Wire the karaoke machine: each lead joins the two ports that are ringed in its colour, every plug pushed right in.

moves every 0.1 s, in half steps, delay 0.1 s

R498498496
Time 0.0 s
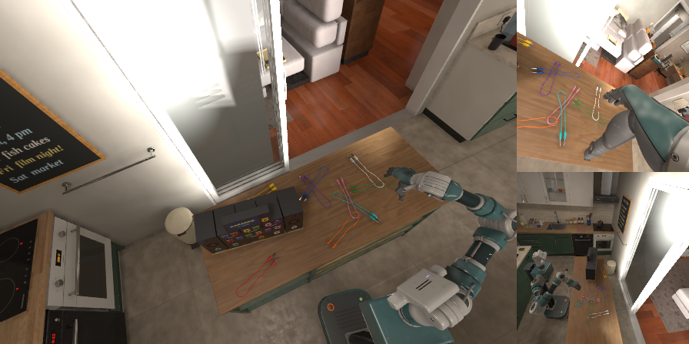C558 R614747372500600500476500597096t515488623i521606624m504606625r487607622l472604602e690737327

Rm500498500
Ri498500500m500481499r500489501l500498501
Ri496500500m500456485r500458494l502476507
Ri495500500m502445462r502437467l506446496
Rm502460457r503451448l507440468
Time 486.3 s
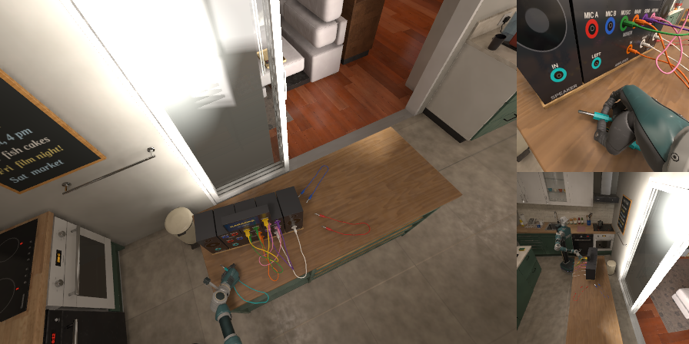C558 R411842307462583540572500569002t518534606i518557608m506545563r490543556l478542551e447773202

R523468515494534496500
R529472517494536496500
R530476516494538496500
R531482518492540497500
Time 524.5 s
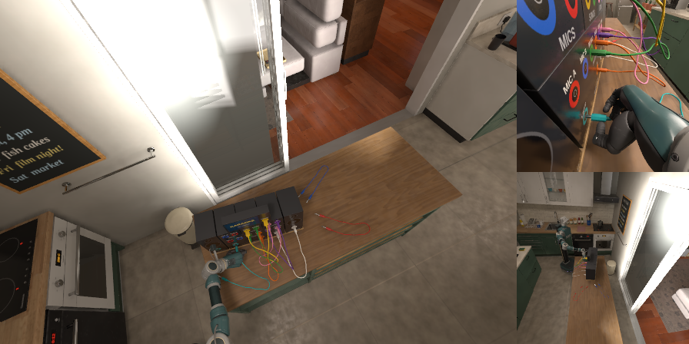C558 R425834331494583556600504506010t518529606i518565608m506543575r490540568l479539560e427776225

R505506484r500500499
Rr500500498
Rm500501501
Rm500501500
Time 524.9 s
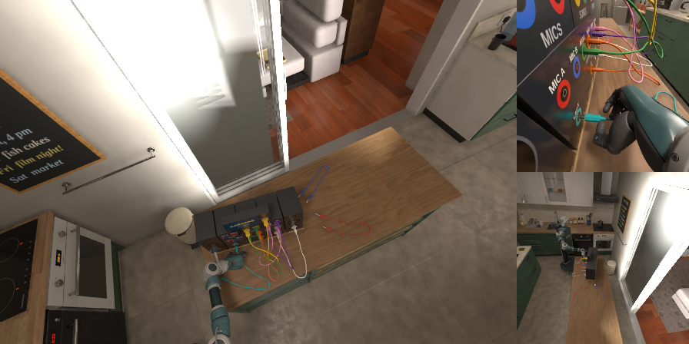C558 R426835329496583556600503503010t517530607i518565608m506544576r490540567l479539560e428776224

Rt500501500i500498500m500500499
R496500497t500505500i500495500m500500499
R495500494
Rt501500500i500495500
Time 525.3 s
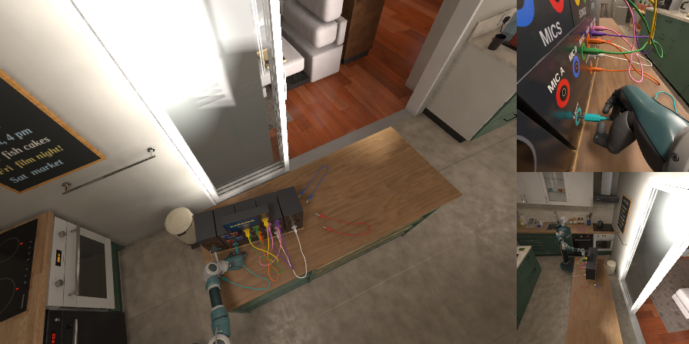C558 R426835329496583556600503503006t517532607i518562608m506544575r490541566l479539560e428776224

Rt500497500i500495500
Ri501495500
Ri501495500
Ri501495500
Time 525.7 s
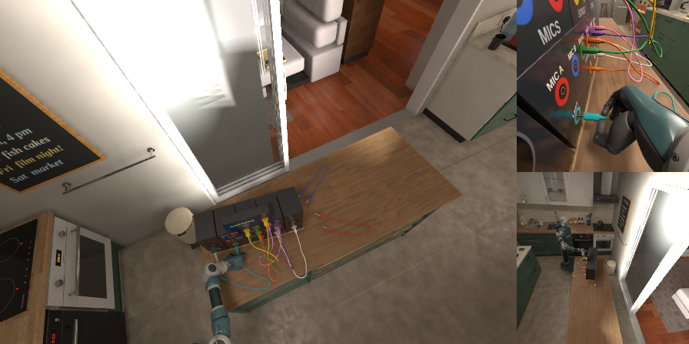C558 R426835328496583556600503503005t517530607i519556608m506544575r490541566l479539560e429776224

Ri500495500
Ri500495499
Rt500501499i500499499
Rt501504498i501497497m500500499r500500499l500500499
R496498500t501507497i501494496m500500497r500500497l500500497
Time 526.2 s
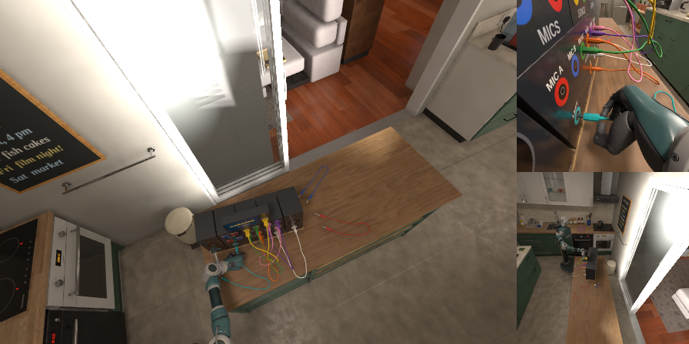C558 R426835328496583556600503503003t517530607i519552608m506544574r490541566l479539560e429776224

R496496500t501508497i502492495m500500497l501500497
R498494501i502493496m500500497r500500497
R496492502t501504498i501495498m500500497r500500497l501501498
R496494504t501503499i501496499m500500497l501501498
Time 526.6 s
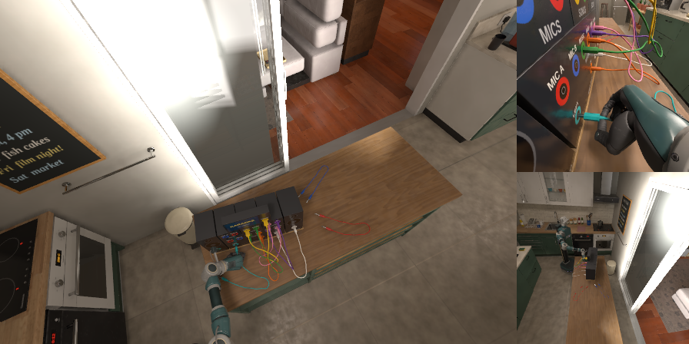C558 R426835328496583556600503503000t517535606i520550606m506544571r490540563l479539557e428776224

R495494507t501503499m500500497r500500497l500500498
R494496510t501504498i501494497m500500497l500500498
R493496513t502505498m500500497r500501497l500500498
R491496513t502506498i500493496m500500497l500501498
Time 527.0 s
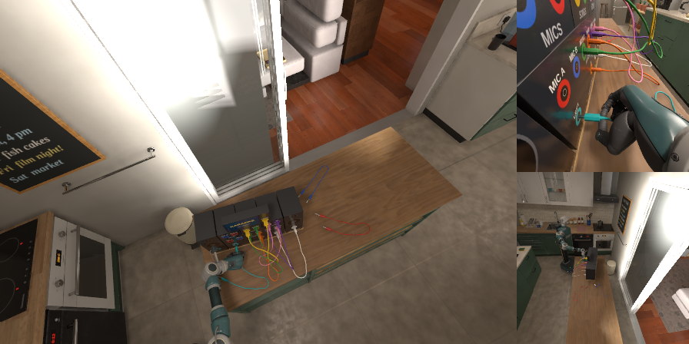C558 R426835329496583556600503502000t516535606i520550608m506544567r490540560l479540554e428776224

R490496516t502507497i500492495m500500497r500501498l500501498
R488496517r500501498
R488494520i500492495m500501498l500501499
R488494520r500501499
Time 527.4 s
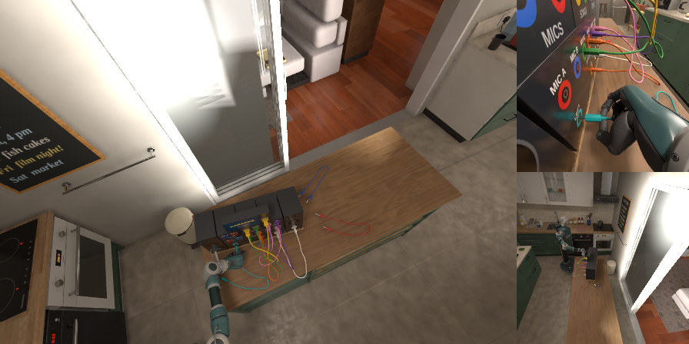C558 R427835329497583556600503502000t515536605i520550607m506544564r490541557l478541552e426776225

R487494522501498502500r500501499
R498500501500500500500 B500500500
hold
hold
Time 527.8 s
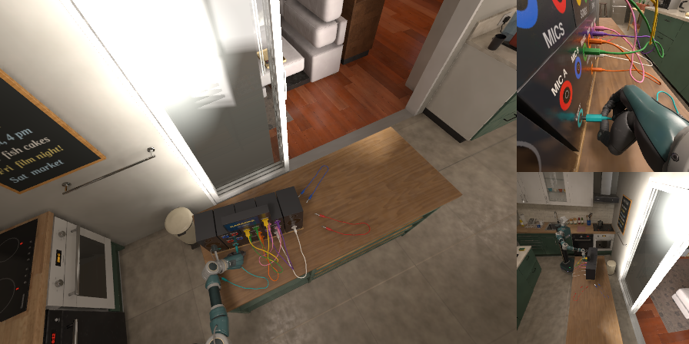C558 R427835330497583556600503502000t514536605i520550607m506545562r490543556l478542551e426777225

hold
R493494504
hold
hold
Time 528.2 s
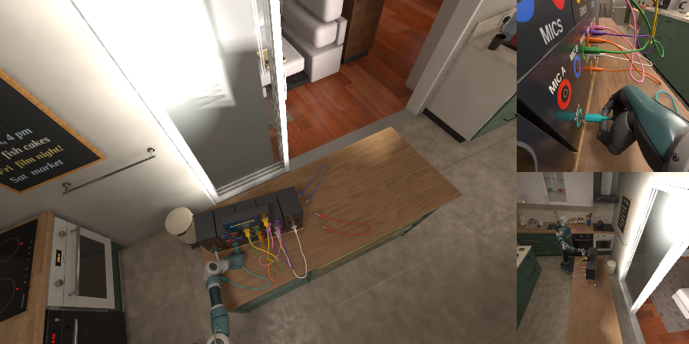C558 R427836330497583556600503501000t515537605i520548606m506545562r490543556l478542551e427776225

R492496506
R490496512
R488498513
R487498513
R487498513
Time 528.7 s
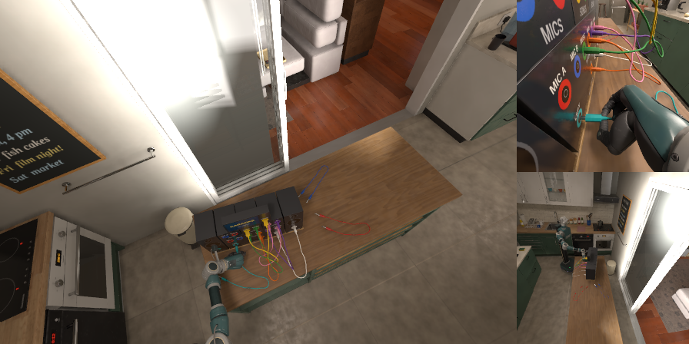C558 R427836330497583556600503501000t515537605i520548606m506545562r490543556l478542551e426777226

R488494515
R489492514
R490490516
R491492518
R494492519
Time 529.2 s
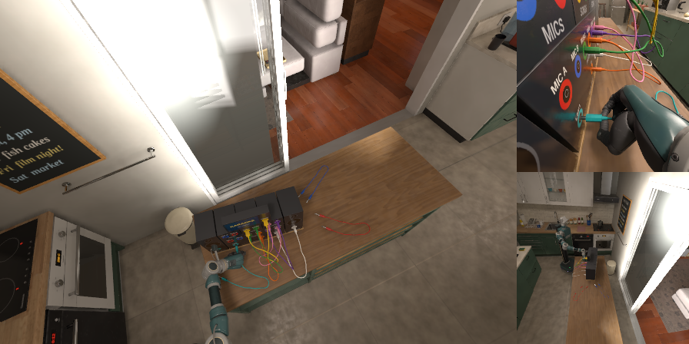C558 R427836330497583556600503501000t514537604i520548606m506545562r490543556l478542551e425777226

R494494519
R493496517
R491498518
R488498517
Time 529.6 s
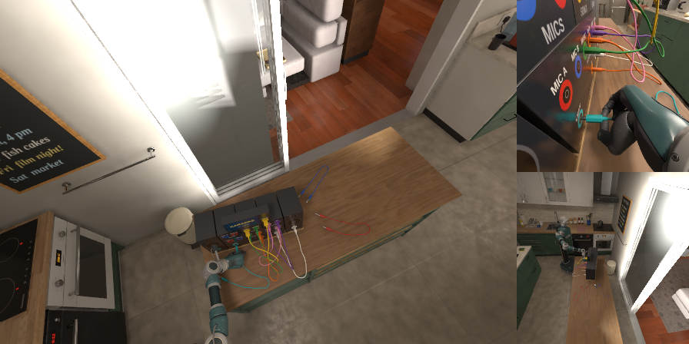C558 R427836330497583556600503501000t514537604i520548605m506545562r490543556l478542551e425777226

hold
R487488509t505506498i501493496
R489486505t505507498
hold
